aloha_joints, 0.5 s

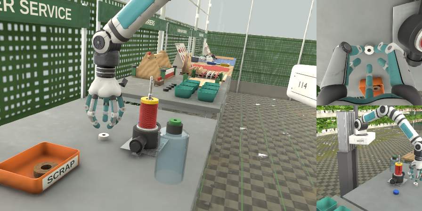R joints 32 61 72 0 48 -122, 610 -349 64, -1 0 -100, 0 100 0, 47, tips 0 -32 146, 30 -10 147, 19 26 147, -18 26 147, -30 -10 147. Torso joints 716. Base. Camera 545 454 353, -13 -96 -27, -99 11 9
[0.565, 1.058, 1.257, -0.001, 0.829, -2.137, 0.30, 0.000, -0.032, 0.146, 0.030, -0.010, 0.147, 0.019, 0.026, 0.147, -0.018, 0.026, 0.147, -0.030, -0.010, 0.147, 0.716, 0.000, 0.000, 0.000]

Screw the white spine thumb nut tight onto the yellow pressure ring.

[0.565, 1.108, 1.234, -0.003, 0.802, -2.133, 0.30, 0.000, -0.032, 0.146, 0.030, -0.010, 0.147, 0.019, 0.026, 0.147, -0.019, 0.026, 0.147, -0.031, -0.010, 0.147, 0.716, 0.000, 0.000, 0.000]
